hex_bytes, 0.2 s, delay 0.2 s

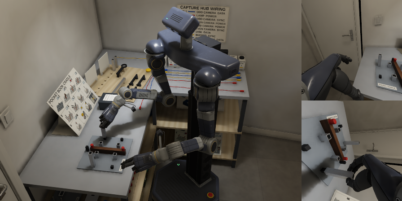R -349 1128 1298, -68 73 10, -15 -1 -99, 15, tips 15 31 124, 24 61 125, 7 61 125, -10 43 56, -22 42 51. L -135 1063 927, -45 80 38, 86 28 43, 96, tips 15 12 123, 23 -106 124, 6 -106 125, -10 -40 66, -21 -39 60. Base. Camera 1260, -3 60 80, 100 5 0

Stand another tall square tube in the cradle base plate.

8237FF825800800800FF3800800800800800800800800800800800800800800800800800800800800800000800800800800800800800800800800800800800800800800800800
